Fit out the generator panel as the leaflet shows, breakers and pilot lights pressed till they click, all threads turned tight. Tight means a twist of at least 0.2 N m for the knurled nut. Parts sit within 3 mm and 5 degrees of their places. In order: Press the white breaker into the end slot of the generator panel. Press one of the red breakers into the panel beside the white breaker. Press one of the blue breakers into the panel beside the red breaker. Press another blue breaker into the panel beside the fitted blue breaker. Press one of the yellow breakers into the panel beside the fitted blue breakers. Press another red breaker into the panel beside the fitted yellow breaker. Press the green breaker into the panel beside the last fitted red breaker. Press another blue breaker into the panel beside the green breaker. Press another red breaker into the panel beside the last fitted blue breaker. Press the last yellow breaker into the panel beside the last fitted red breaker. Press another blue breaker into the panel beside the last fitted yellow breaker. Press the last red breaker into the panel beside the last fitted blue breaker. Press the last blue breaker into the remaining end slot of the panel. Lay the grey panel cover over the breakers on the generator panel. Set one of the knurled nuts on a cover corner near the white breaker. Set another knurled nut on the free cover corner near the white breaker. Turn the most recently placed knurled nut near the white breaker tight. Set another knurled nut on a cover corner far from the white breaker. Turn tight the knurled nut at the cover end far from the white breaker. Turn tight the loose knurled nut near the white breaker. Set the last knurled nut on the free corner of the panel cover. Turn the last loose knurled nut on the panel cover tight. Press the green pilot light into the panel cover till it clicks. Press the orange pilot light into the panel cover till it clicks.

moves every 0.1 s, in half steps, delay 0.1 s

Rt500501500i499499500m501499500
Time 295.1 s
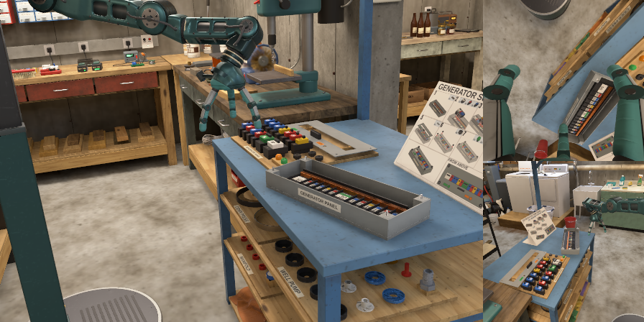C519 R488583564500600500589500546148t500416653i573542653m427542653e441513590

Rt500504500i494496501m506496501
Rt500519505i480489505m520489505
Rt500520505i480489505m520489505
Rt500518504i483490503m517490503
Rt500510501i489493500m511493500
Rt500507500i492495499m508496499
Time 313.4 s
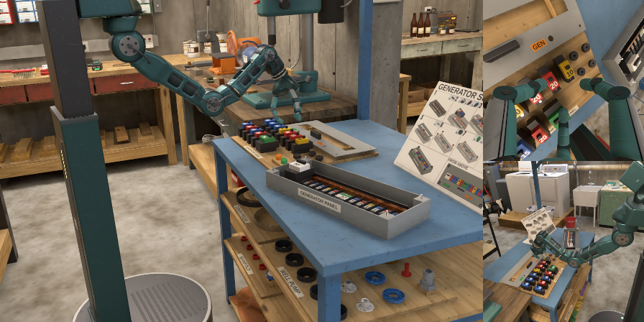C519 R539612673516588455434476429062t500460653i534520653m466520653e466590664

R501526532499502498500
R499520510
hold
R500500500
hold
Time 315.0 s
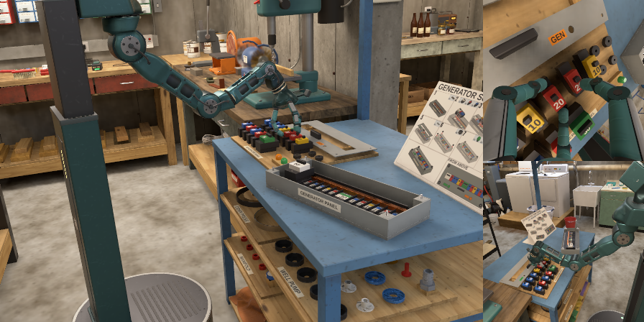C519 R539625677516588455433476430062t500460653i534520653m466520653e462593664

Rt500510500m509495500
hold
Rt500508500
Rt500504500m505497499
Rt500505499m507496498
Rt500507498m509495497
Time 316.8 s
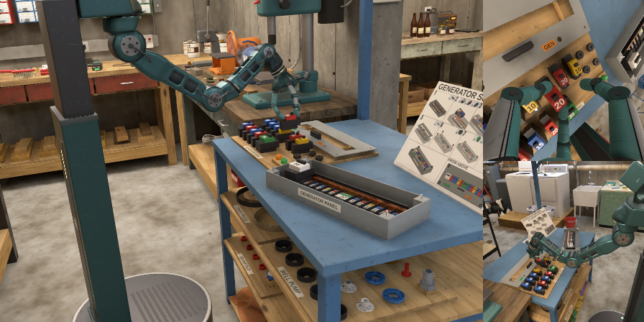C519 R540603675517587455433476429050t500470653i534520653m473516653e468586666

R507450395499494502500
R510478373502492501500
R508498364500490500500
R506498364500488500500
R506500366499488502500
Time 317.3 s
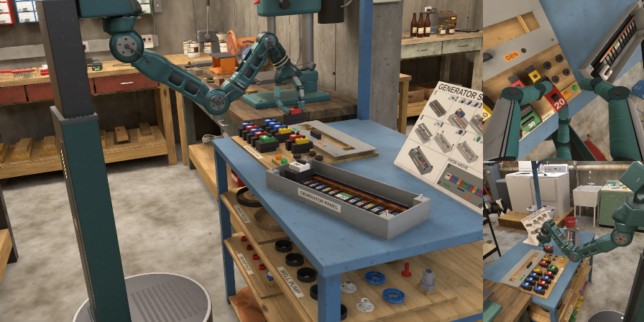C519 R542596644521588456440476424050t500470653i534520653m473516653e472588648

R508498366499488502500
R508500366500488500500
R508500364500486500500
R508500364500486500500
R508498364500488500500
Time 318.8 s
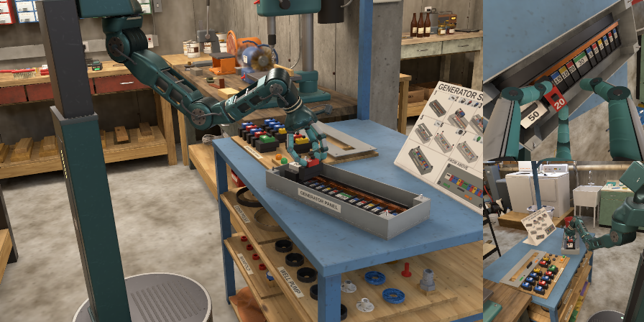C519 R546618575528588461457476413050t500470653i534520653m473516653e467588608

R500498500
hold
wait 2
R493504510
R488510519499498502500
R490518518
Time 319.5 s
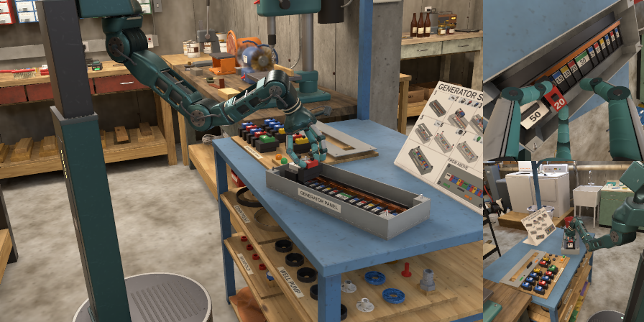C519 R544619577528588461457476413050t500470653i534520653m473516653e466590609

R498520508
R499522502
R500524500t500501500m502499499
R499524502t500502500m504498499
R498526501m506497498
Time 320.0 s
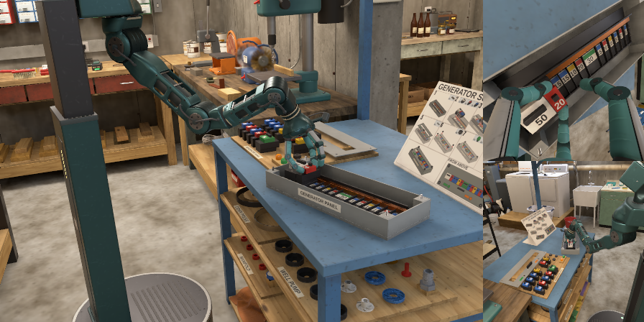C519 R544623577529588461457475413051t500469653i534520653m472516653e464591610

R498530501t500504499m508495498
R499532502t500505499m510494498
R499522502t500506499m512493498
R499512502
R499502502
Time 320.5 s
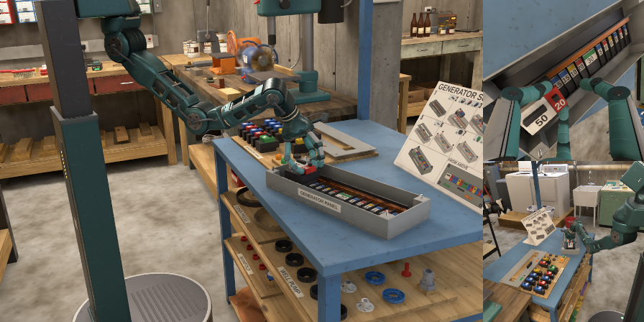C519 R544623577529588461457476413050t500470653i534520653m473516653e464592610

R499496502
R501494502
Rt500502499m504498498
Rt500503498m505497496
Rt500504497
R499498502t500504498m505497497
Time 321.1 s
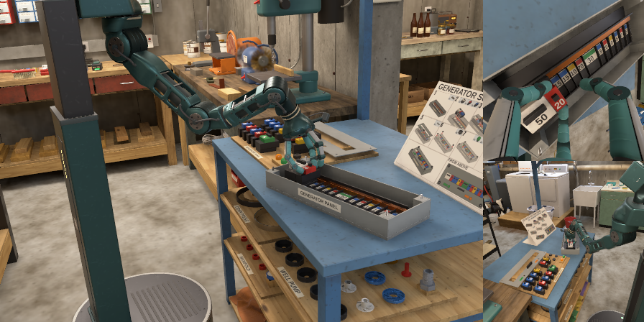C519 R544623577528588461458475413052t500469653i534520653m471516653e464591610

Rt500501500m502499500
Rt500499501m500500501
Rt500498501i501501500m499500501
Rt500498500i502501500m499501500
Rt500497500i503502500m498501500
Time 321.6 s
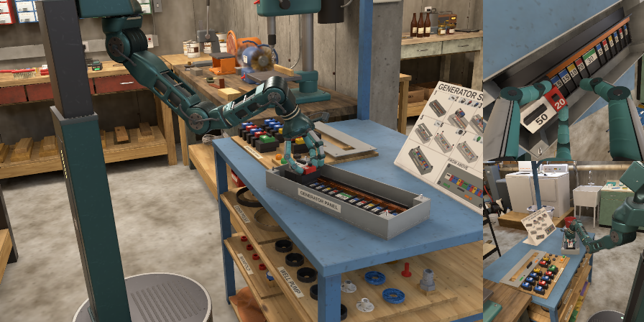C519 R544623578528588461458475413054t500468653i534520653m470517654e464591610

R500496500t500493500i505503500m494503500
R500474500t500493500i504502500m495503499
R497450510t500496500i501501500m497502499
R485442550500502500500i498499500m500500499
R469450593500504500500i497498500
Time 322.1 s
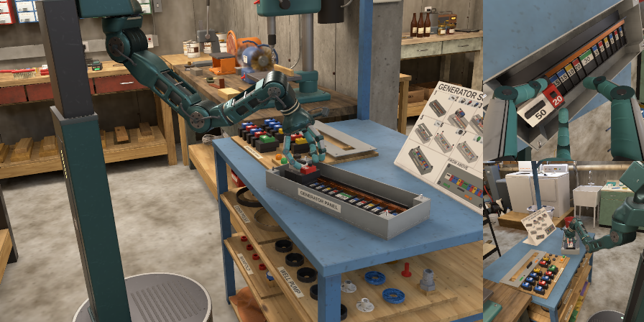C519 R544616579528588461457475413066t500461653i538522653m465520653e466591612

R460470622500506500500i496498500
R457488633502508501500
R455500639504508501500
R454502636506508502500
R456502637506508500500
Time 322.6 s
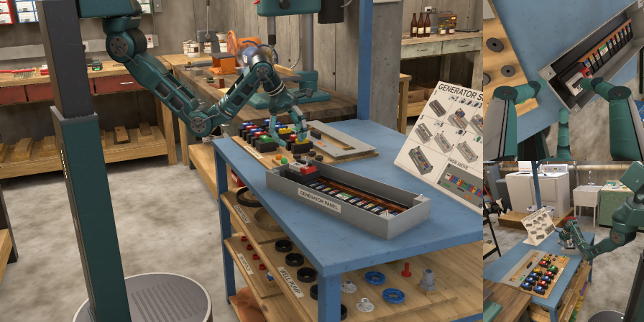C519 R533610612527588461452477415063t500461653i535520653m465520653e460600629

R456500635506508500500
R456498637506508502500
R456498637505510504500
R456500635507510504500
R456500635508508502500
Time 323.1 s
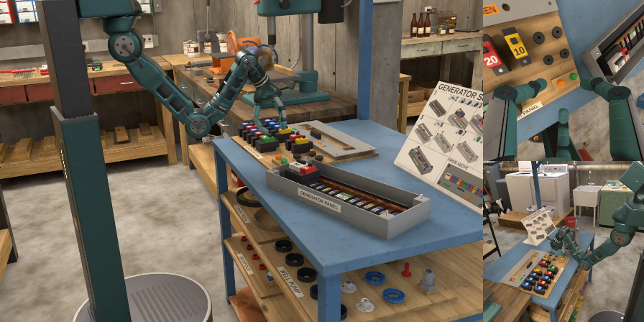C519 R521610648523590464446481418063t500461653i535520653m465520653e455604648

R456500635508508502500
R456500635505508504500
R458498636505508506500
R458498638505508504500
R456498635505508504500
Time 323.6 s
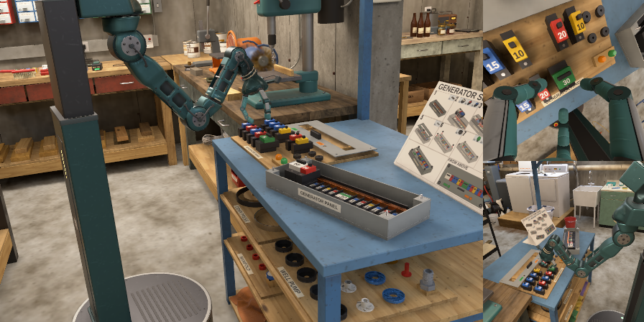C519 R510610683517593467440483422063t500461653i535520653m465520653e451601667

R456500631503506503500
R462506616503504503500
R470514597
R481524563502502501500
R489528534502502501500
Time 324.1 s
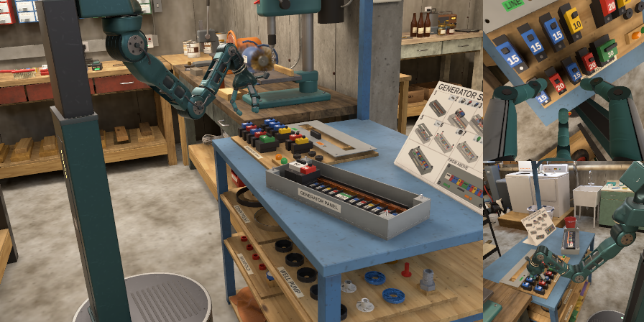C519 R500612713514594468437483424063t500461653i535520653m465520653e446596681

R496520511
R499508502
hold
hold
R500512500500504500500
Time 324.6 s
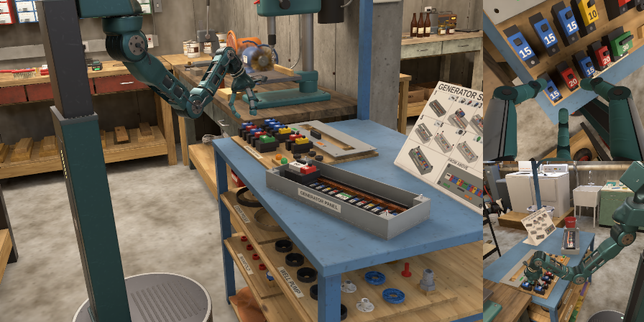C519 R499615716513594468437483424063t500461653i535520653m465520653e445597681

R498524499499508502500
R498536499
R501542498
R501536498
R500524500
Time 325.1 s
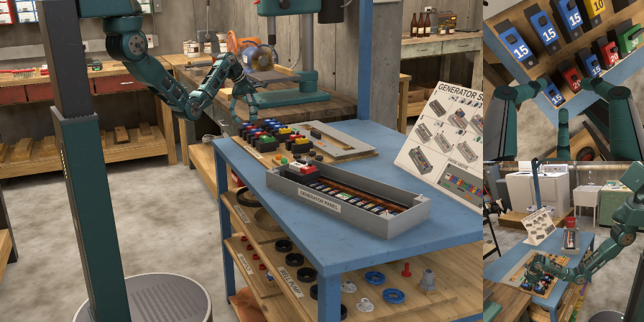C519 R499623716511594468434482427063t500461653i535520653m465520653e443600679

R500512500
hold
hold
Rt500510500m509495500
hold
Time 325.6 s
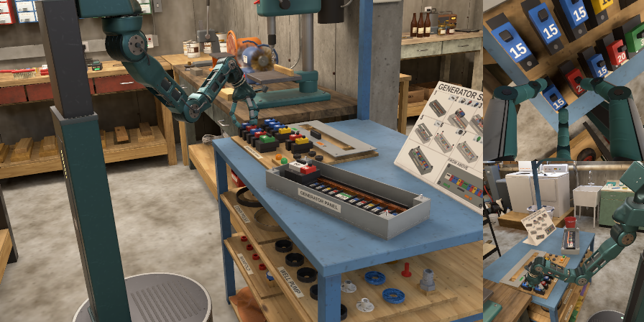C519 R499625716511594468434483427063t500461653i535520653m466520653e443600678

hold
Rt500505499m504498500
Rt500507498m506496499
Rt500509497m509495498
Rt500510496m511494497
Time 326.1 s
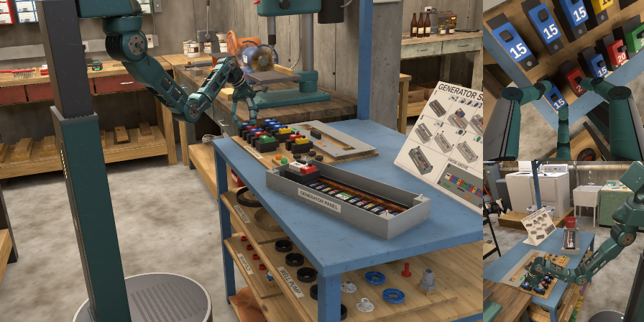C519 R499625716511594468434483427052t500469653i535520653m472516653e443600678

Rt500510496m513493496
Rt500511496m515491495
Rm517490494
hold
hold
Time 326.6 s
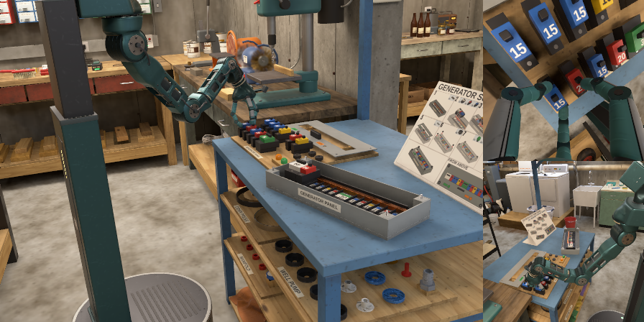C519 R499625716511594468434483427051t500470652i535520653m473516653e443600678

R500474500
R500442500502500499500
R502402501506500494500t500501500m502499499
R500382492509500490500t500502500m504498498
R510388459510498486500t500503500m505497497
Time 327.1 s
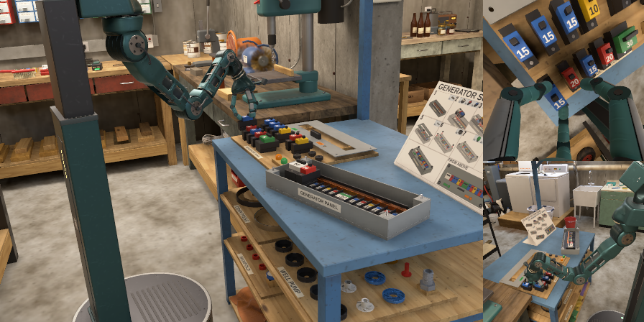C519 R499611716514594470434487426052t500469653i534520653m472516653e446595682

R524418422509498486500t500506499m508495496
R538456390505496485500t500508498m510494496
R543484373503494484500t500510497m511494496
R546498364498494485500
R544500365496494486500
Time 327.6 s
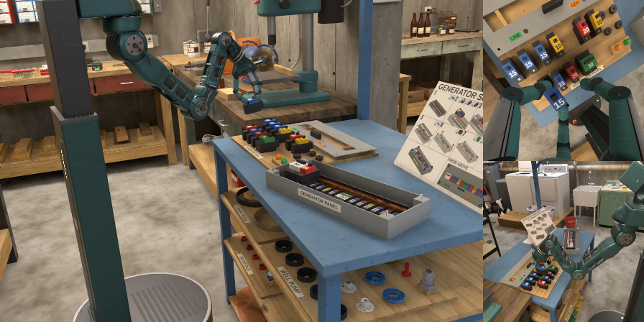C519 R508597692528593477436501423051t500469653i534520653m473516652e452600668

R543500367493494489500
R545500367492494493500
R547500368491492495500
R547500368490492497500
R545500367488492498500
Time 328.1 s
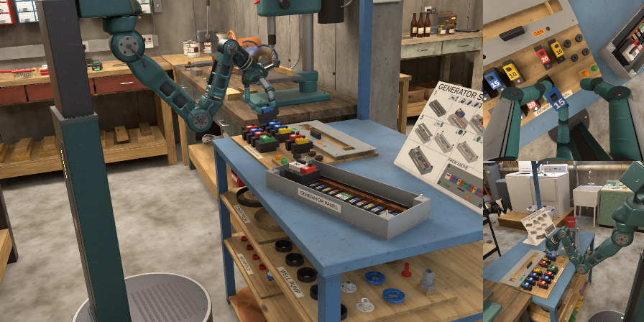C519 R520597657537589474441500419051t500469653i534520653m473516652e457603648

R545500367488494498500
R545500367489494501500
R544500369490492505500
R547498368493492508500
R547498368495492511500
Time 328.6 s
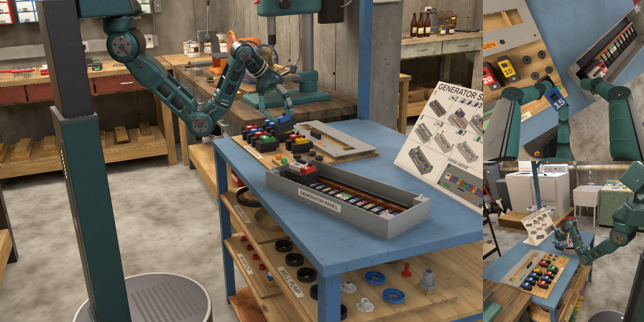C519 R532597622537587468447491416051t500469653i534520653m473516652e463598628

R545498367496492511500
R545498367498492514500
R547498368500494515500
R546502370500494513500
R540520385501494511500
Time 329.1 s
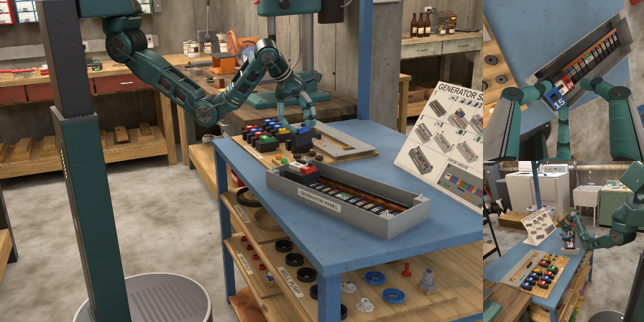C519 R544597587528591469454484412051t500469653i534520653m473516652e472580608

R534540404503496511500
R523564438503498509500
R510580474502498507500
R502578499501500504500
R501560504
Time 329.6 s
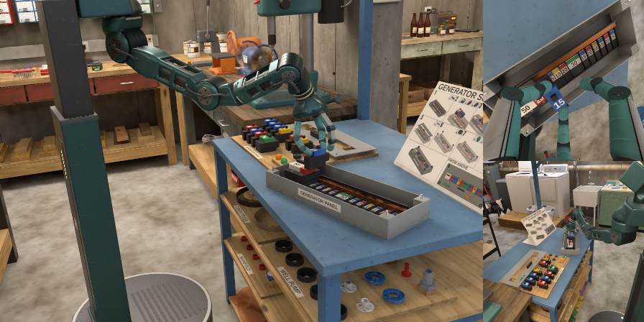C519 R549612569520594472459483411051t500469653i534520653m473516652e474571600

R501532504
R499512502
hold
hold
R495504511502498499500
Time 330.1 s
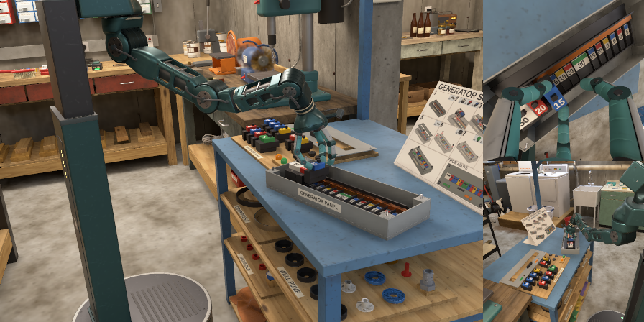C519 R550618569520594472458482411051t500469653i534520653m473516652e473573601

R488512519505496497500
R489518515505496497500
R496518505
R500520500
R500524500t500502499m502499501
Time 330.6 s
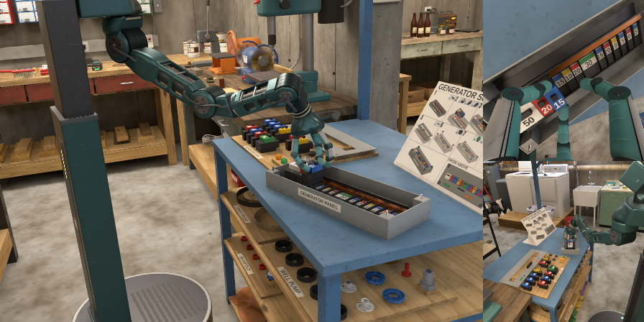C519 R548622572522594475460485410051t500469653i534520653m473516652e471577602

R500526500t500503498m504498501
R498528501t500505498m505497501
R497532503t500506498m508495500
R501534502t500507498m510495499
R501524502t500509498m510494499
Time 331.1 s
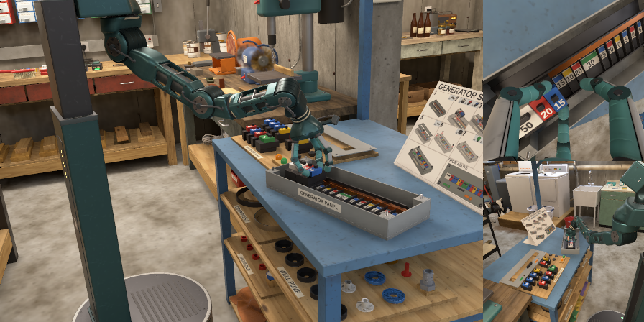C519 R548624572523594474460485410051t500469652i534520653m474515652e471577602

R501514502
R501504502
R501496502
R499496502
Rt500503499m502499497
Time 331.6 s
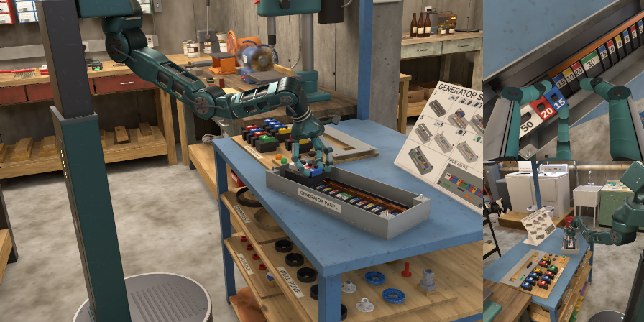C519 R548623572521594475460485410051t500469653i534520653m473516654e471577602

Rt500504499
Rt500506498
hold
Rt500501500m502499500
Rt500499500m500500501
Rt500498500i501501500m499500501
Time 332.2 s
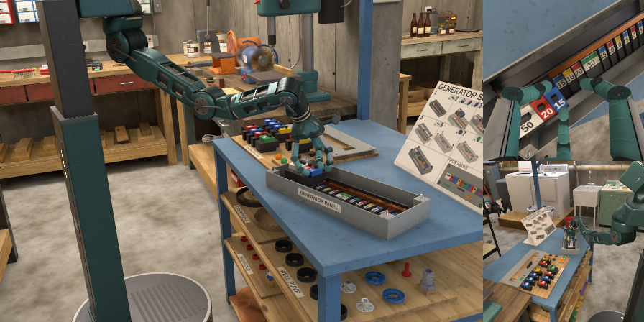C519 R548623572522594475460485410053t500468653i534520653m471517653e471578602

Rt500497500i502501500m499501500
R500500500t500497500i503502500m498501500
R500496500t500493500i506503500m494503500
R500474500i503502500m495503499
R500450508i501500500m497502499
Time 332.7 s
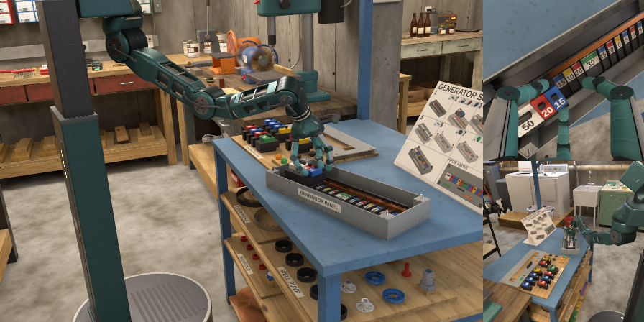C519 R548621572522594475460485410065t500461653i539522653m466519653e471577602

R494440548498502499500t500499499i498499500
R486448594498504499500i497498500
R481470628498506499500i496498500
R480488640496508499500
R479500642496510499500i498499500
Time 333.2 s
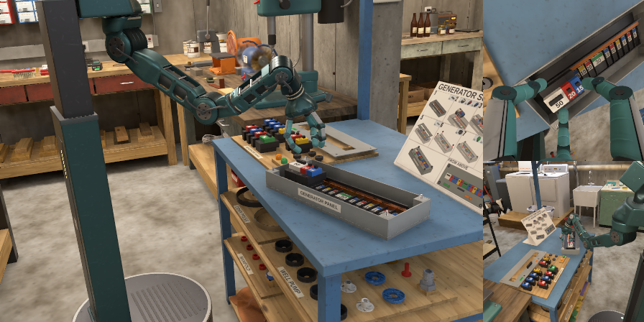C519 R545611596522593472456484412064t500460652i535520653m465520652e470587615

R478500640496510499500
R478500640496510499500t500501500
R479500642496510499500
R479500642496510499500
R480498640494510498500
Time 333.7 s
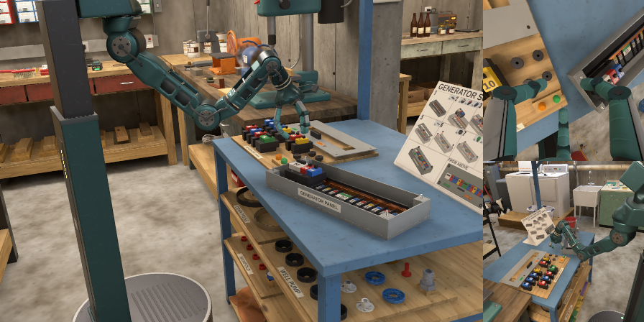C519 R539611632521592467448482417063t500461652i535520653m465520652e466596637

R480498640494510498500
R478498640494510498500
R478498640496510499500
R480498640496510499500
R479498642496510499500
